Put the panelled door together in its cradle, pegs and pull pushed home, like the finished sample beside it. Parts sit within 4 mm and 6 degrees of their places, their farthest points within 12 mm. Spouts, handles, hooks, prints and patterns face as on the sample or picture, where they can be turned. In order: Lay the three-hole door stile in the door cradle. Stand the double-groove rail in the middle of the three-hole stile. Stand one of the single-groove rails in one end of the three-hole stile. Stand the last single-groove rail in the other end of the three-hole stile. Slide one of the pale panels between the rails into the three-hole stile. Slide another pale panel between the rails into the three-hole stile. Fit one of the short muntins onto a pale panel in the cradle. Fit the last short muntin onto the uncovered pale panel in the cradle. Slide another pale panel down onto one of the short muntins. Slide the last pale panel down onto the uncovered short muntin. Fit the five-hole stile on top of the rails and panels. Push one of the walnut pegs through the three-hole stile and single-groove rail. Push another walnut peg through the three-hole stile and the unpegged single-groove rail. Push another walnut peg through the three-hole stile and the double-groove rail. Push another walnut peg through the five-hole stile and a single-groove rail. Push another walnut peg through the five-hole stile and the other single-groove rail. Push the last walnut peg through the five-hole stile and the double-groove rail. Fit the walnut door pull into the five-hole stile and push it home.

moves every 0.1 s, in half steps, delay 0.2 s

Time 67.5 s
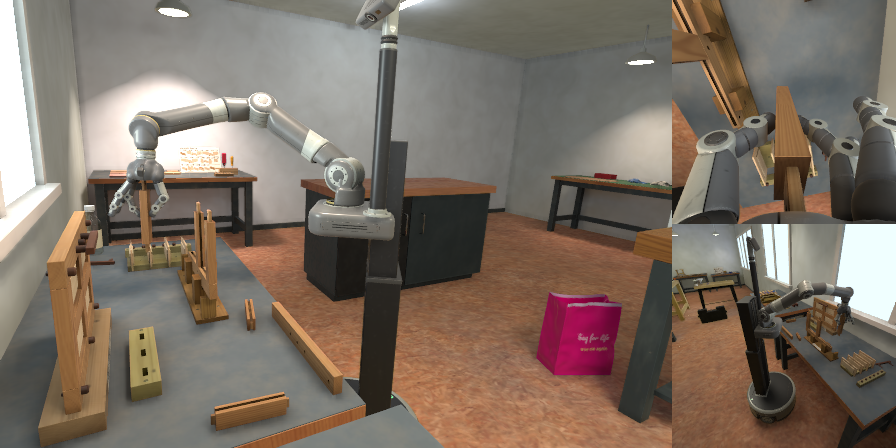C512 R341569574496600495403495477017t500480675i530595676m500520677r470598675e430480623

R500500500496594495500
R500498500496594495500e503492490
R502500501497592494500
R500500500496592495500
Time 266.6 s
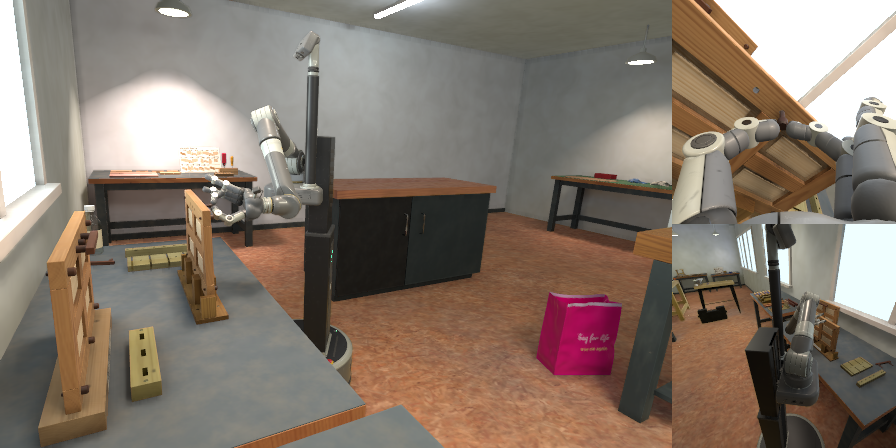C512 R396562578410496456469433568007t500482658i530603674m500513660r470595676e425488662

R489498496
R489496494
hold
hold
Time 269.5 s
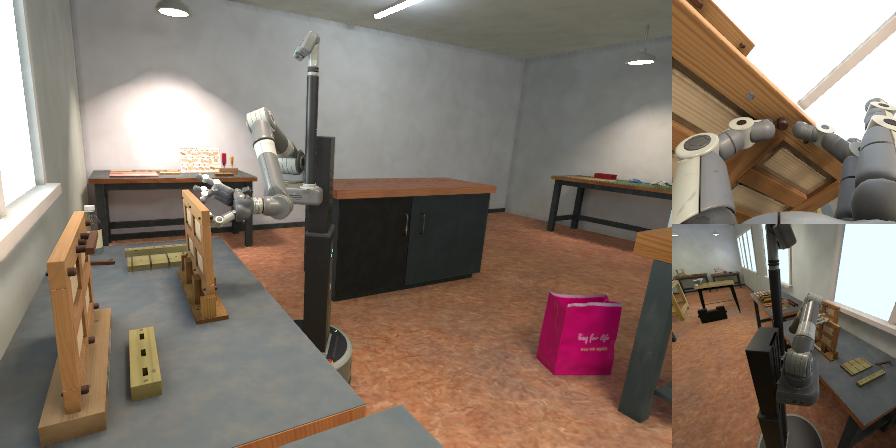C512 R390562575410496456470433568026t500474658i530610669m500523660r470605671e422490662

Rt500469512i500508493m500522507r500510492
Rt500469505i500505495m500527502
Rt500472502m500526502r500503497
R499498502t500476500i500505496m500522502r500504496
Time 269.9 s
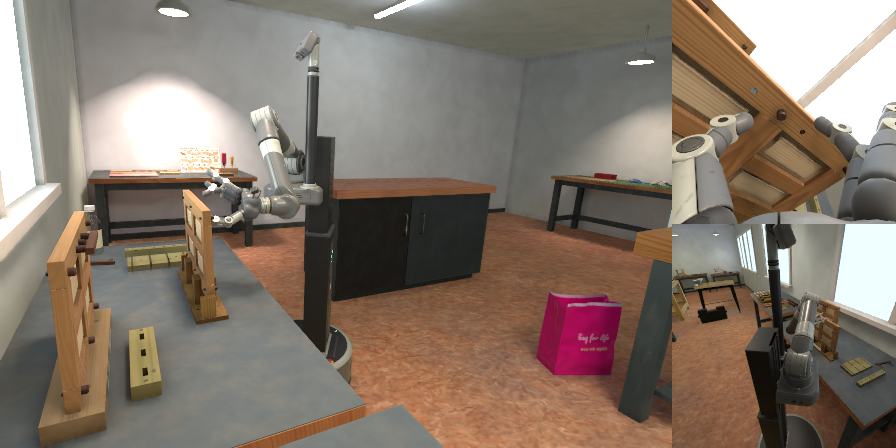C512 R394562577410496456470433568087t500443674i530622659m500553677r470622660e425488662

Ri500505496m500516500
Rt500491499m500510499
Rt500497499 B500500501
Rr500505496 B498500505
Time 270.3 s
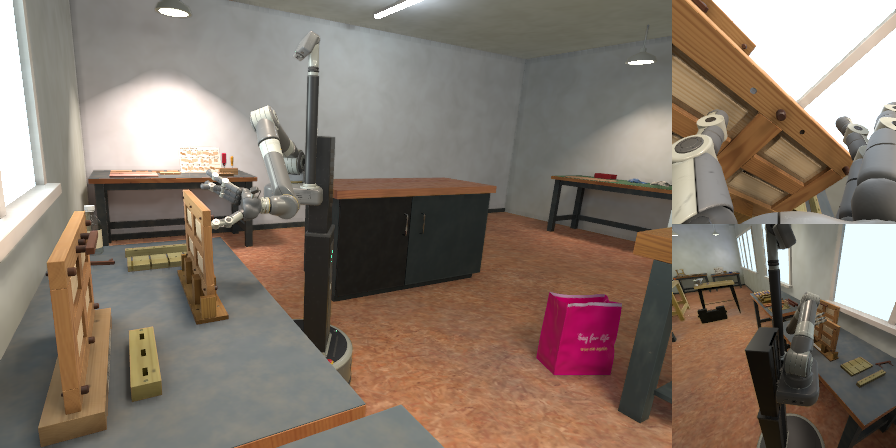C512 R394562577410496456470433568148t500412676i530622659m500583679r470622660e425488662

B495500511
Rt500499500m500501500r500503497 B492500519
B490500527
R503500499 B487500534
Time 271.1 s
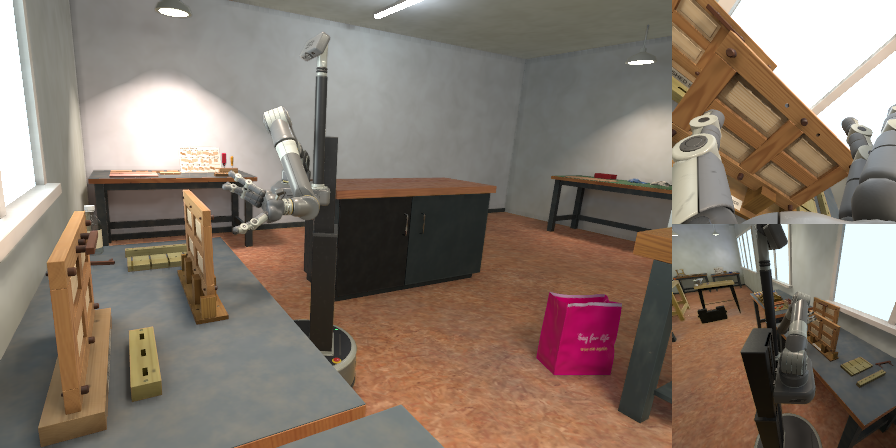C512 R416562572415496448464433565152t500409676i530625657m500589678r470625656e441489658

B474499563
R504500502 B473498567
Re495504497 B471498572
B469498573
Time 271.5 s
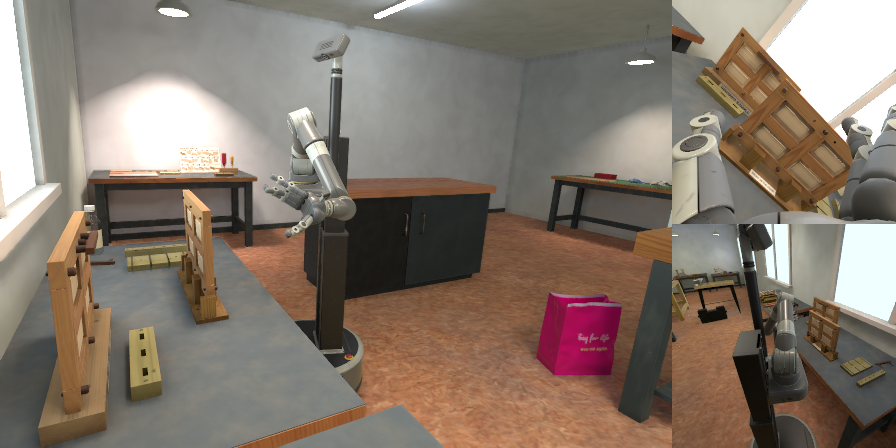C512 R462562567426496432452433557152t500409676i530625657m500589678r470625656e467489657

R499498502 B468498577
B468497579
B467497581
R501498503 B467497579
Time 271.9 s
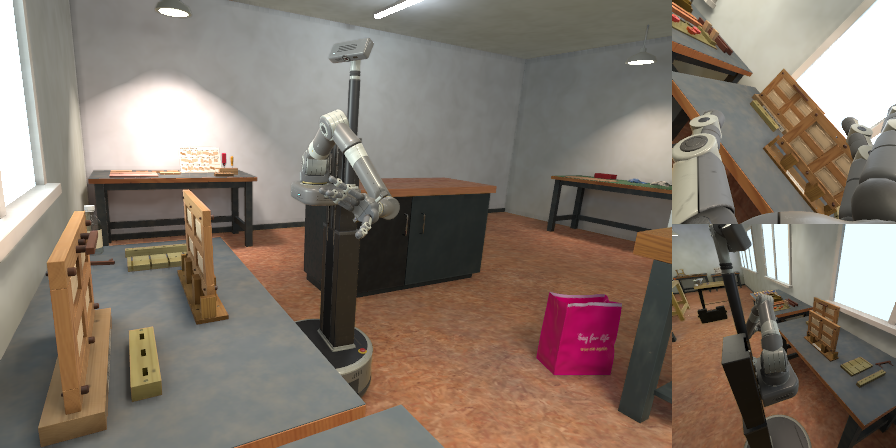C512 R517562573444496417440433544152t500409676i530625657m500589678r470625656e500489661

B467497579
B467497579
B468497578
B469497576
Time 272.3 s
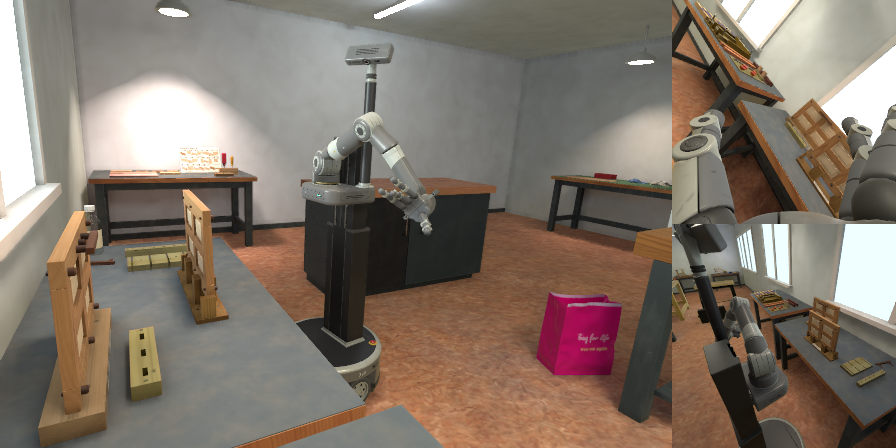C512 R567562591464496407432433530152t500409676i530625657m500589678r470625656e535489675

B470497572
B471498569
B472498565
R496500498 B474498562
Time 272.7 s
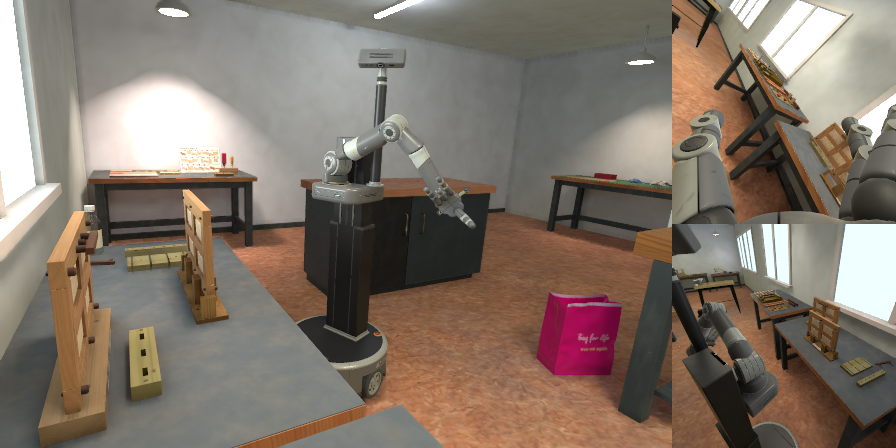C512 R621562628490496401426433510152t500409676i530625657m500589678r470625656e564489697

B477498557
B479498551
B481498546
B484499539
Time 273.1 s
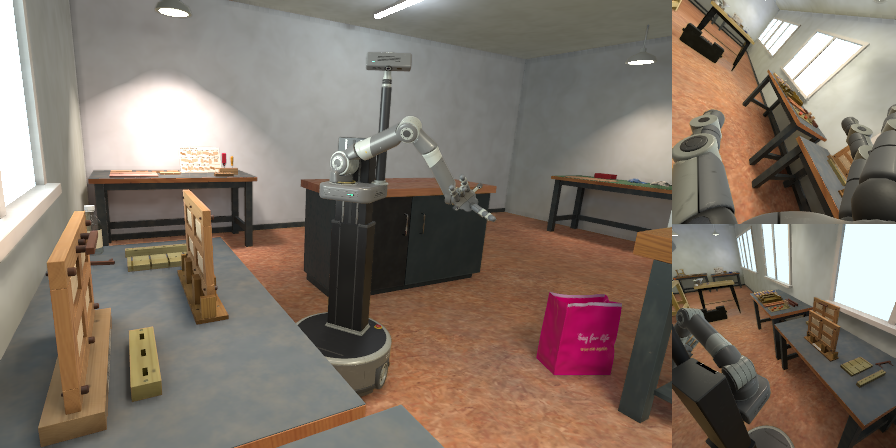C512 R652562662510496401426433496152t500409676i530625657m500589678r470625656e583489718

R498498499 B487499532
B490499527
B492499521
R498500499 B495499513
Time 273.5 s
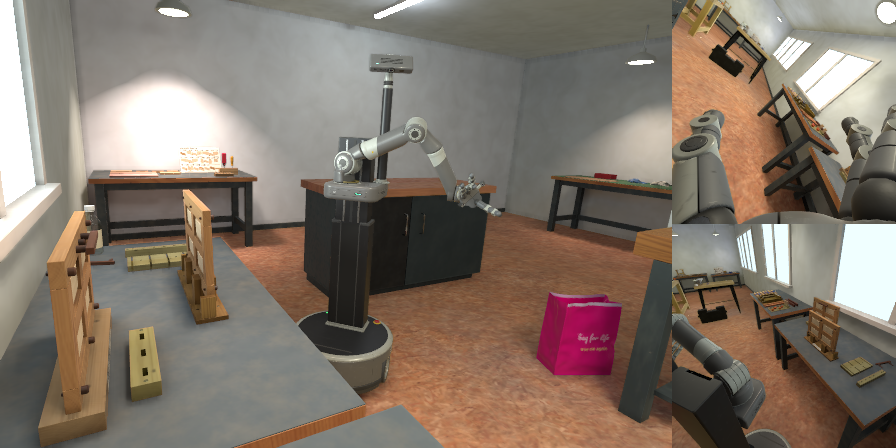C512 R668562687522496403427433486152t500409676i530625657m500589678r470625656e592489734

hold
B505499498
B513499490
R498500495 B521499483
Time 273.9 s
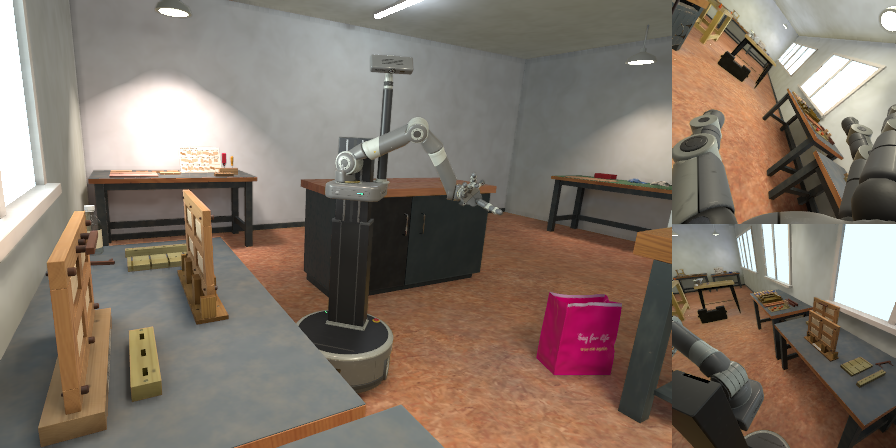C512 R672562695526496404428433483152t500409676i530625657m500589678r470625656e595489739

B529499478
R497500496 B536499472
B543498463
B550498454
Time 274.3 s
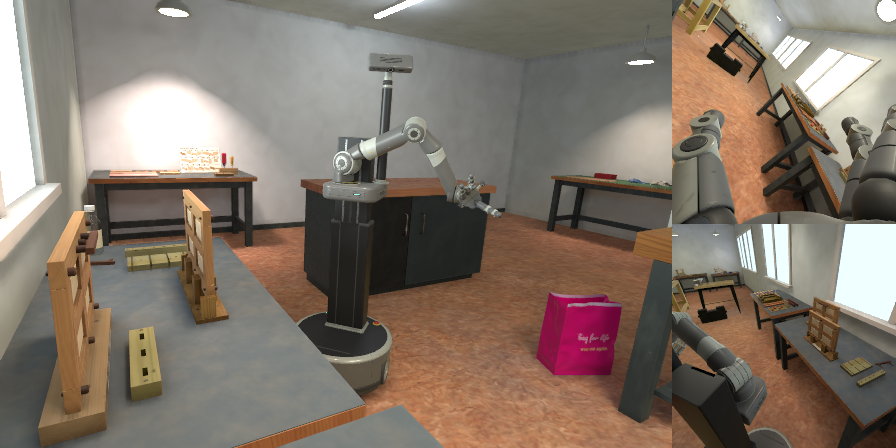C512 R663562676519496402427433488152t500409676i530625657m500589678r470625656e588489726

R496500495 B556497450
B560497445
B563497441
R497498501 B565497438
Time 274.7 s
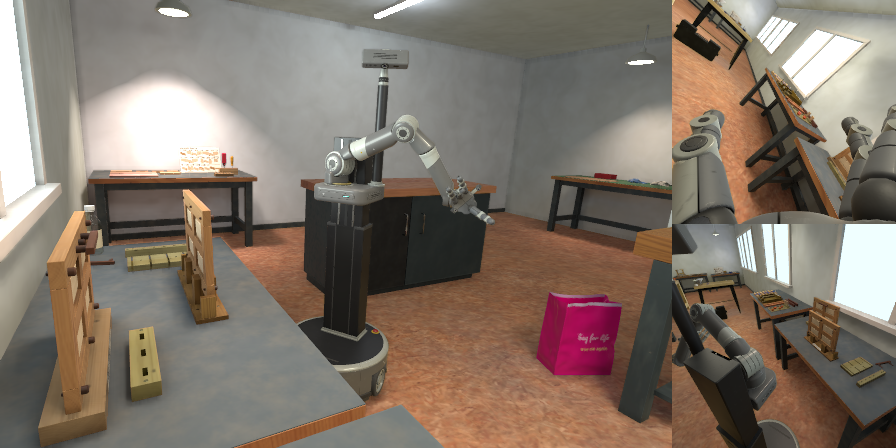C512 R637562635505496400426433499152t500409676i530625657m500589678r470625656e571489696

B567496435
B568496434
B567496435
B565496437
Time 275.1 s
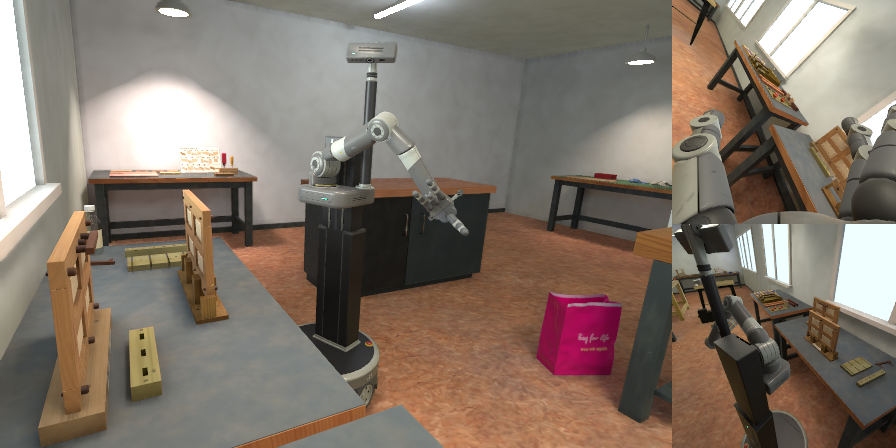C512 R593562587485496401427433514152t500409676i530625657m500589678r470625656e541489660

R501498503 B562497440
B558497444
B554497447
B549498453
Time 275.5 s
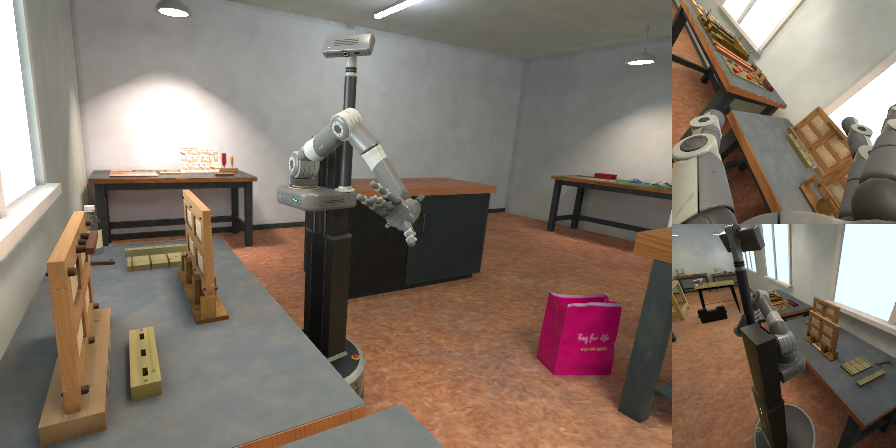C512 R540562548465496406431433529152t500409676i530625657m500589678r470625656e504489631

B542498460
B534499466
B527499475
R505498503 B519499483
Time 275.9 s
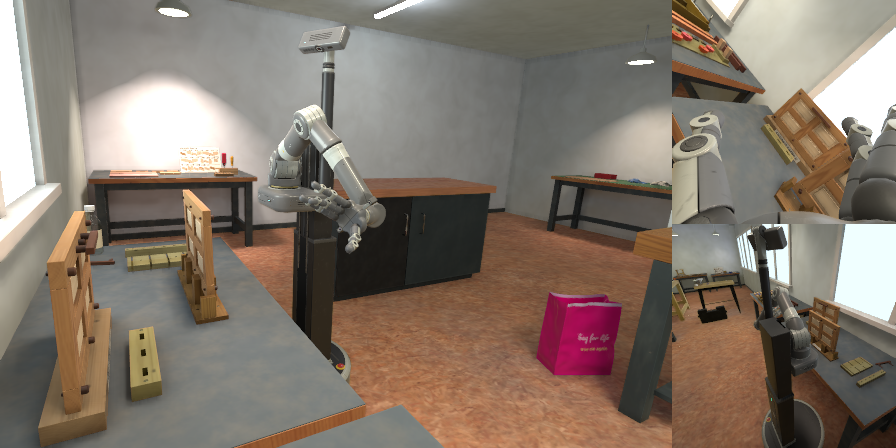C512 R495562527451496413437433539152t500409676i530625657m500589678r470625656e472489614

R505498503 B511500491
hold
R505500503
hold
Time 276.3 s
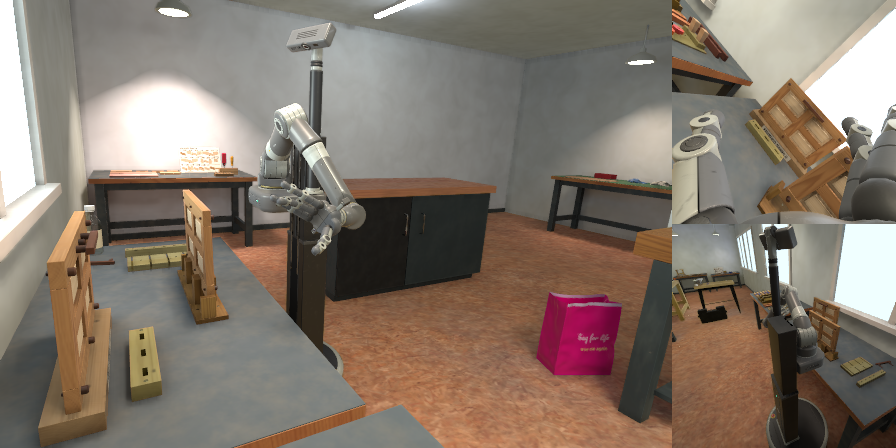C512 R477562521446496416439433542152t500409676i530625657m500589678r470625656e459489609

hold
hold
hold
hold
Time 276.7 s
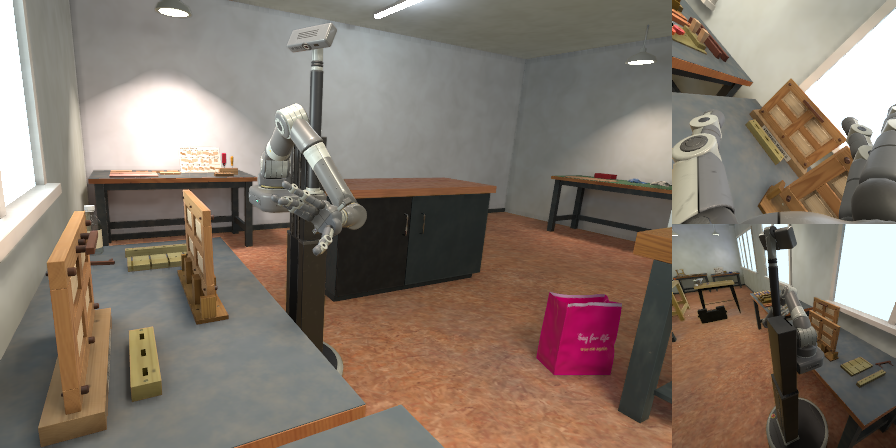C512 R478562521446496416439433543152t500409676i530625657m500589678r470625656e459489609

hold
R500506500e500508500
R500520500e500522500
R500538500e500536500
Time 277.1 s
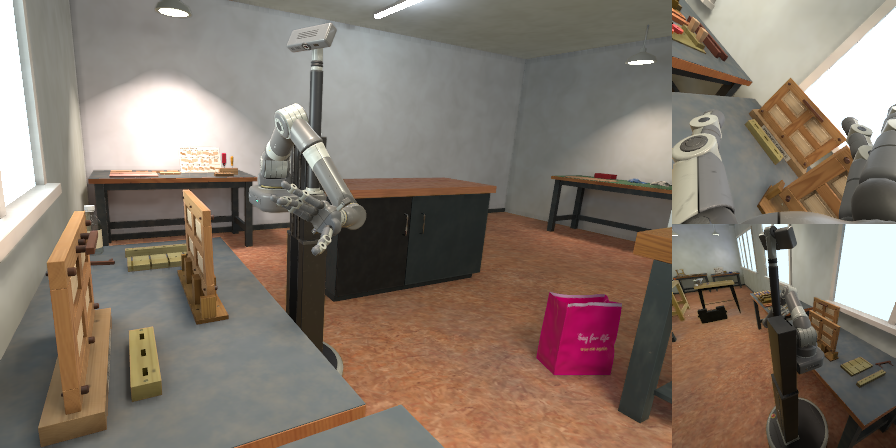C512 R477562521446496416439433543152t500409676i530625657m500589678r470625656e459489609

R500548500e503546499
R499552502e504550497
R499546502e501544498
R500540500e500540500
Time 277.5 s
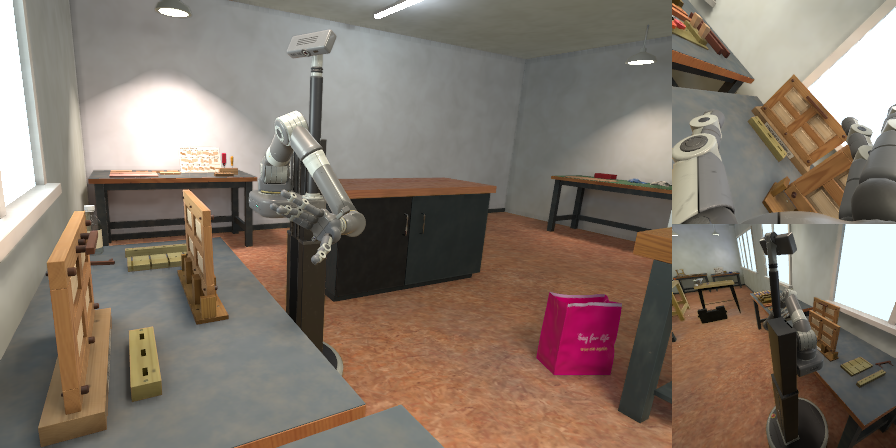C512 R477570521446496416439433543152t500409676i530625657m500589678r470625656e459496608

R500536500e499538502
R499528502e495532504
R499512502
hold
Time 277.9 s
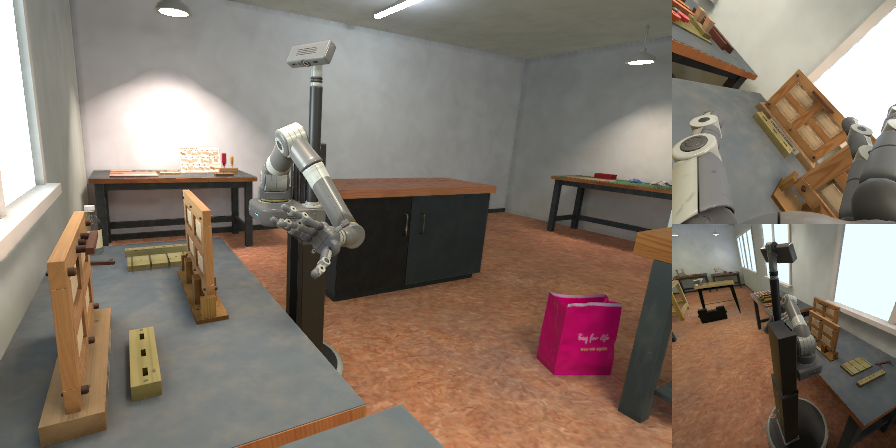C512 R477580521446496416439433543152t500409676i530625657m500589678r470625656e459506608

R500498500
hold
hold
hold
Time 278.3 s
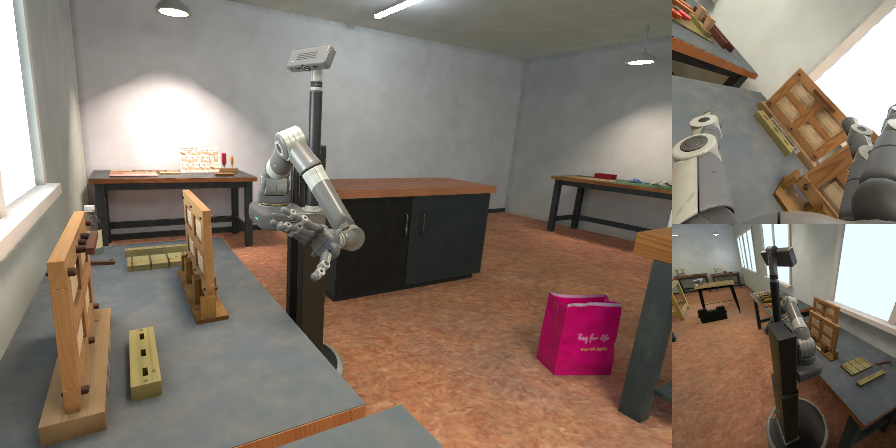C512 R477581521446496416439433543152t500409676i530625657m500589678r470625656e459508609

Re482510490
Re466520479
Re461524476
Re461528476
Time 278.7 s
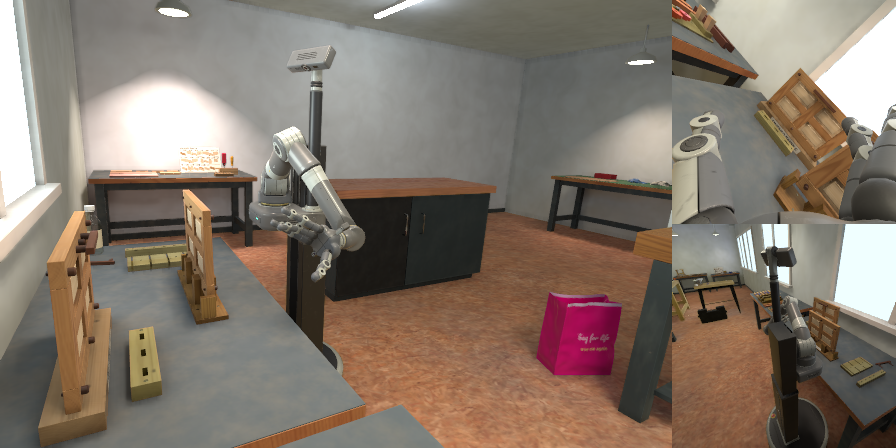C512 R477581521446496416439433543152t500409676i530625657m500589678r470625656e457509608

Re460530478
Re460532478
Re461536479
R488494505503500499500e457516488
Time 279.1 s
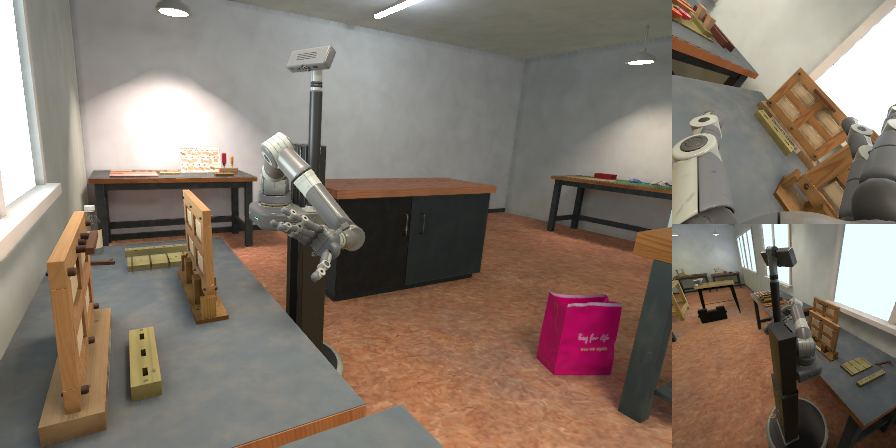C512 R477581521446496416439433543152t500409676i530625657m500589678r470625656e448514603

R466484516506498497500e449480502
R445470527511498492500e431448517
R426460535516500491500e412430532
R415456538520500488500e398424545
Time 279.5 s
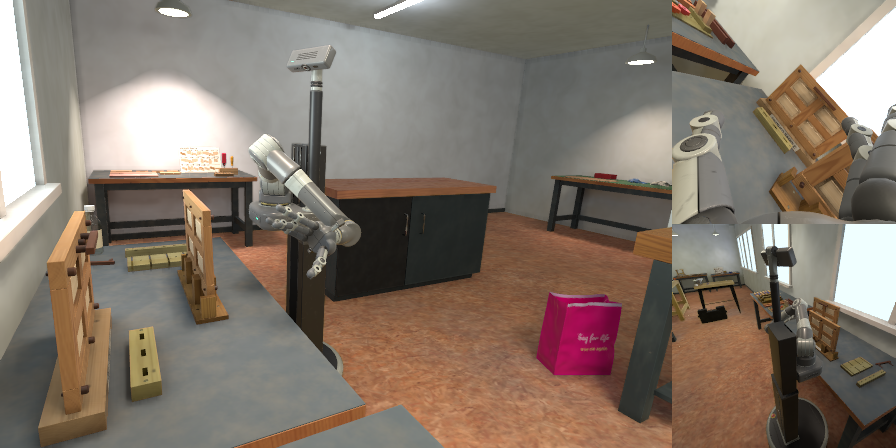C512 R472579523446500416437433540152t500409676i530625657m500589678r470625656e438516600

R409454542522500489500e390424556
R414454542522500489500
R421458537520500488500e415428577
R425460534517500489500e426432585
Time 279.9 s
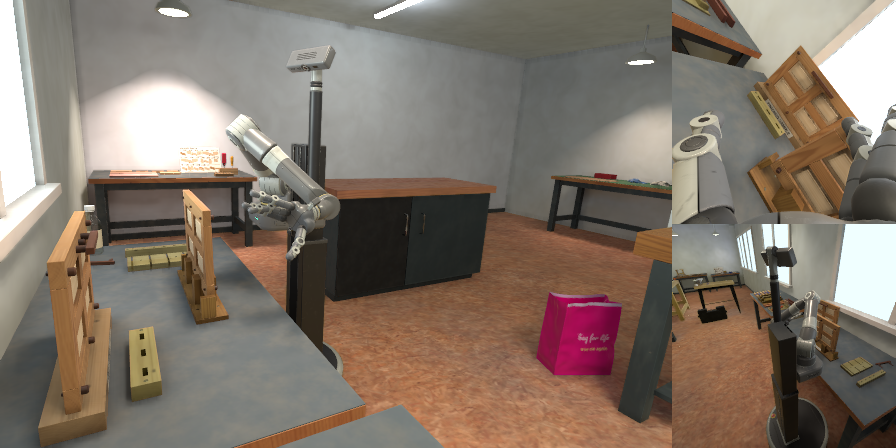C512 R454569532448518416431433528152t500409676i530625657m500589678r470625656e416500610

R422460535516500491500e443424601
R422462535519502490500e468414617
R434464530516500491500e489420617
R445470525514500492500e501436603
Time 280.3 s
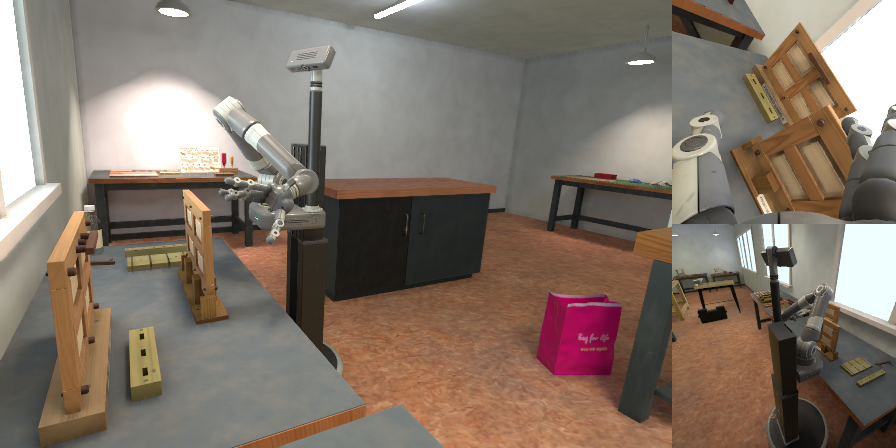C512 R436561540451533420426436519152t500409676i530625657m500589678r470625656e399484630

R449476522513500493500e493458587
R449476522513500493500e477476576
R447474521513500493500e473484572
R447474521513500493500e478486570
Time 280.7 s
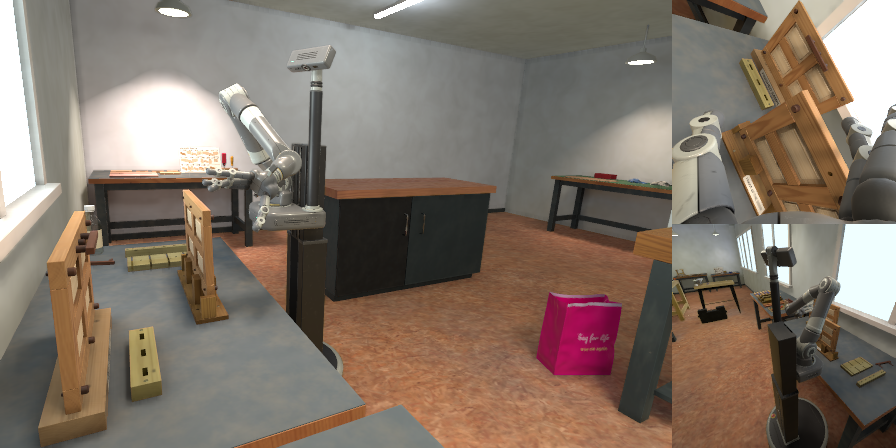C512 R424555546454545424422439511152t500409676i530625657m500589678r470625656e397470653

R450476521513500493500
R445474522513500493500
R434468526514500492500
R427466529516500491500e425534562
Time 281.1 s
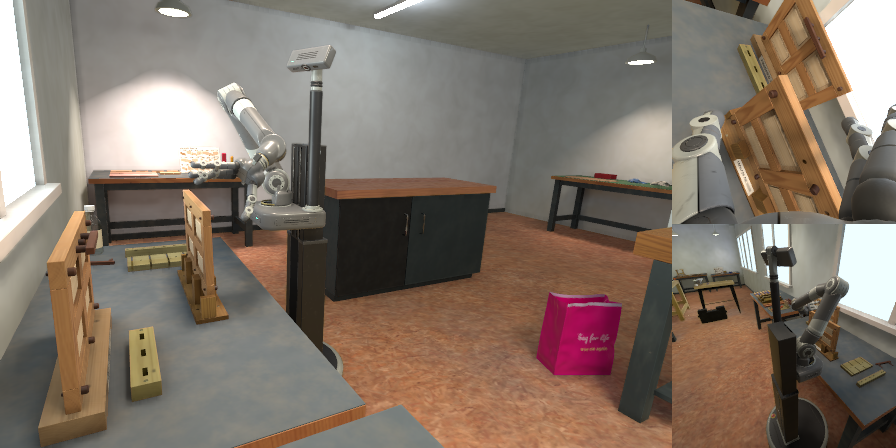C512 R413549551457555428419442505152t500409676i530625657m500589678r470625656e390467669

R418464533518500492500e422544560
R408462534519500490500e428548561
R403464536520500488500e440548556
R402468538522500489500e449544548
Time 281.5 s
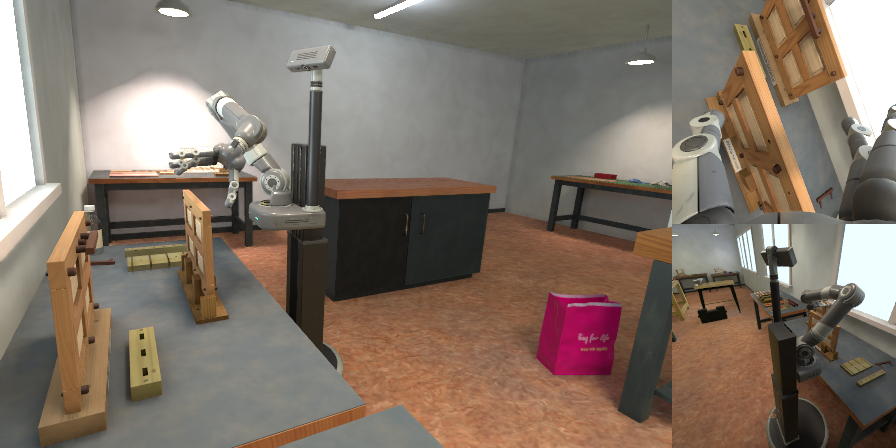C512 R396541558461566436415448497152t500409676i530625657m500589678r470625656e374475683

R402476538522500489500
R400484537522500489500
R399494539521500491500
R400504541519500490500
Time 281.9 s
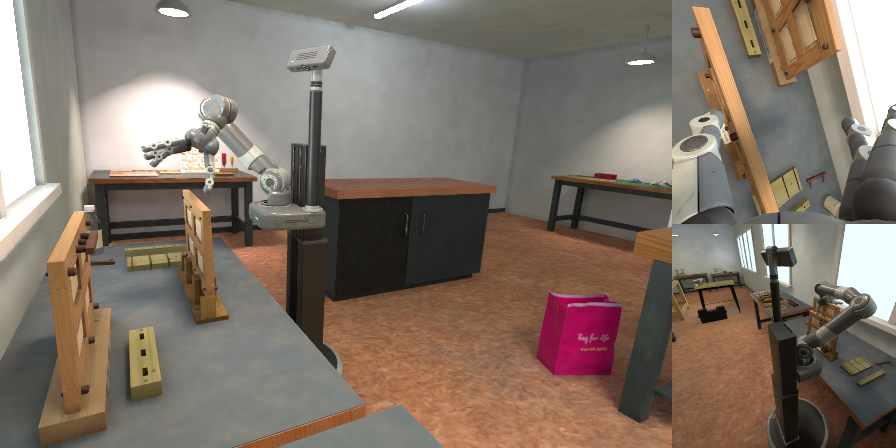C512 R374535567469579447410457489152t500409676i530625657m500589678r470625656e362485695

R402516542518500492500e474536518
R403526541517500493500e474536513
R408538539515502492500e476534514
R413544539514500492500e476536514
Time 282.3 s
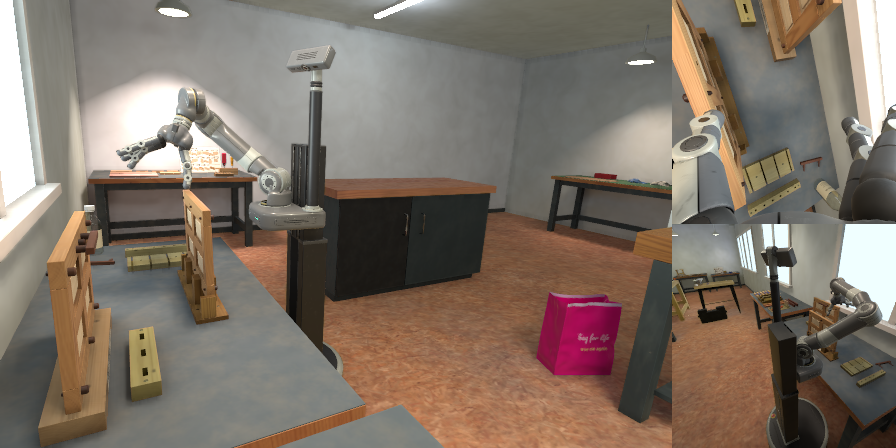C512 R352537576476588458408466482152t500409676i530625657m500589678r470625656e355493701

R416550541513500493500e476538514
R416556541512500495500e479538514
R422560539511500497500e479540514
R424562539511500497500e478542511
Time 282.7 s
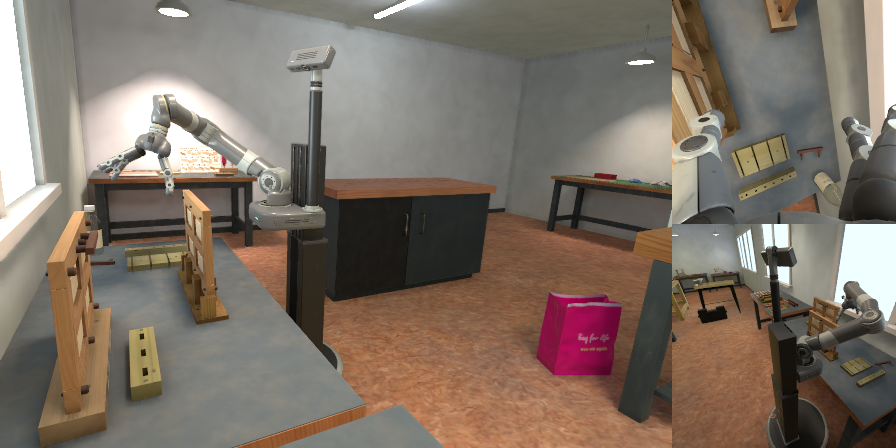C512 R333548586482593468406474479152t500409676i530625657m500589678r470625656e350502704

R426564540511500497500e481542510
R426566540509500496500e481546510
R428568541509502496500e482544508
R429568543509502496500e483544507
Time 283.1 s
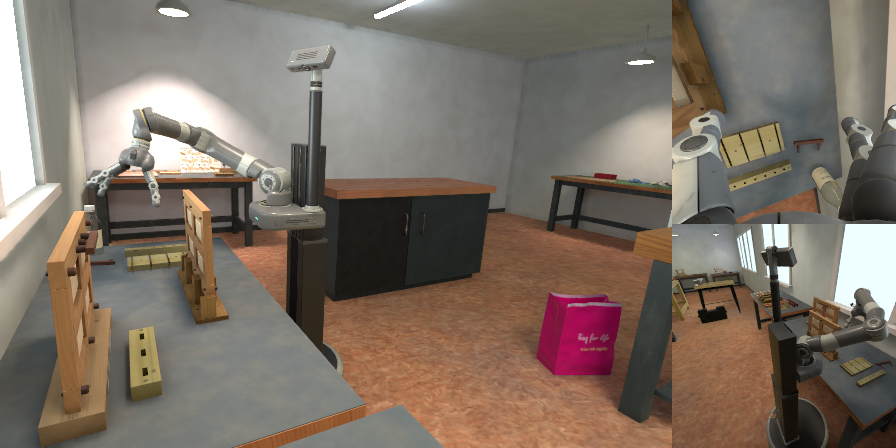C512 R316562595485596475405479476152t500409676i530625657m500589678r470625656e345512707

R430568541509500496500
R430568541509500496500
R430568541509500496500
R430568541509500496500
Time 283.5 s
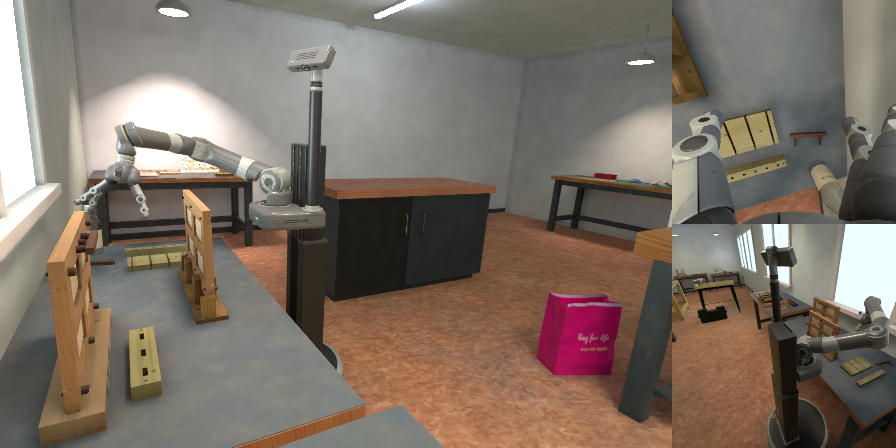C512 R299578604490598482404485475152t500409676i530625657m500589678r470625656e341522708

R430568541508500498500e488546493
R431568542508500498500e486550488
R430568544508500498500e486550483
R430566541508500498500
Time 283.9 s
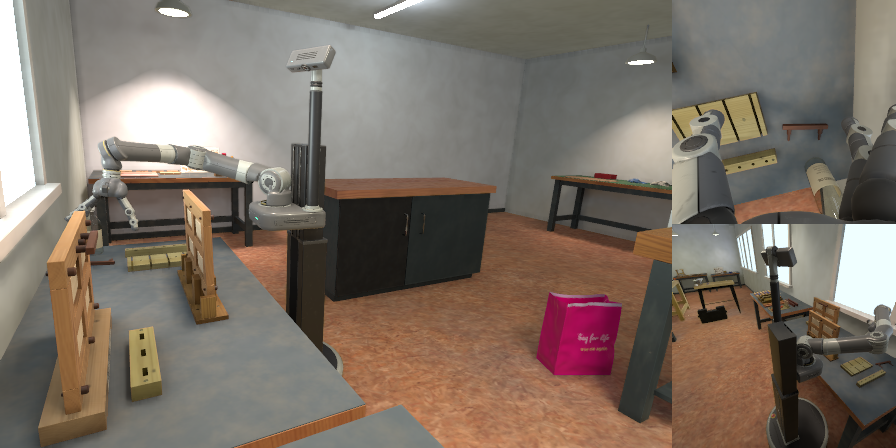C512 R284593614494599489404491474152t500409676i530625657m500589678r470625656e338532707

R428568541508500498500
R430568541508500498500
R436568538508500498500
R443568533507500499500
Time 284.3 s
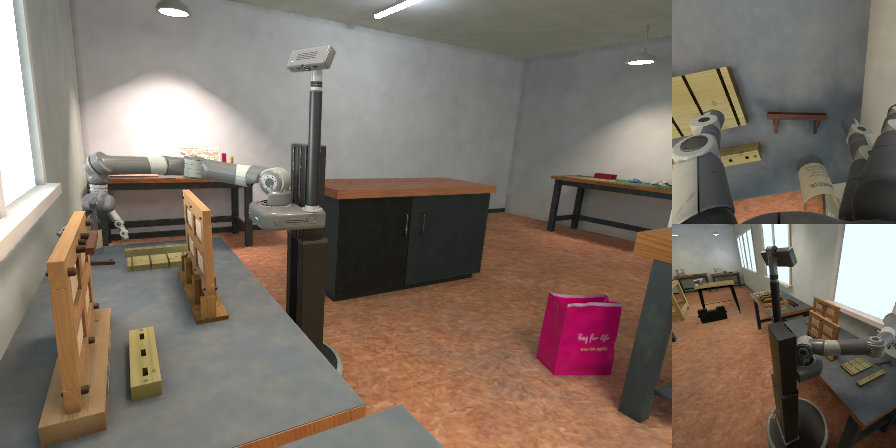C512 R268609624498600495404496473152t500409676i530625657m500589678r470625656e335542702

R462560520
R479546509504500502500
R492524502
hold
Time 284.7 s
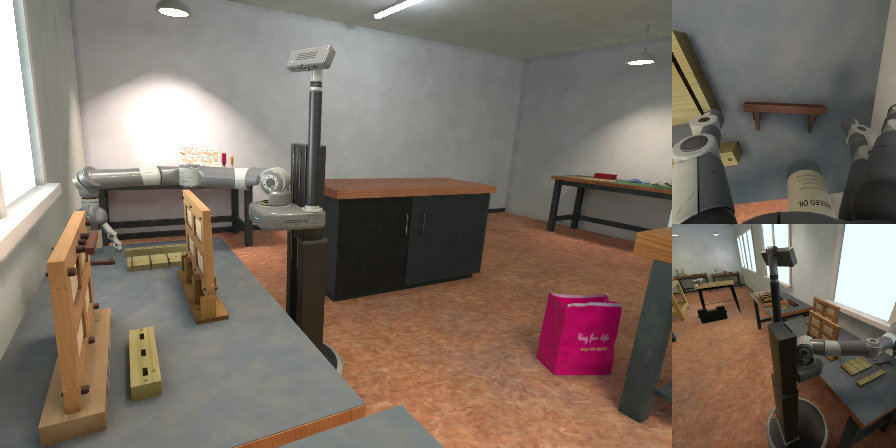C512 R257623630500600499404500473152t500409676i530625657m500589678r470625656e334551694

R500498500499500502500
hold
hold
hold
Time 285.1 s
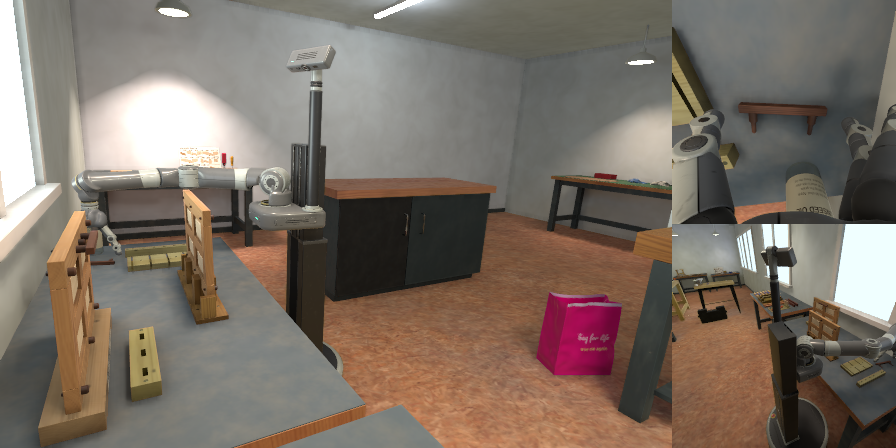C512 R257625630499600500404499473152t500409676i530625657m500589678r470625656e334553692

R500500500
Re499498502
Re502496501
Re502492501
R500502500e501486498
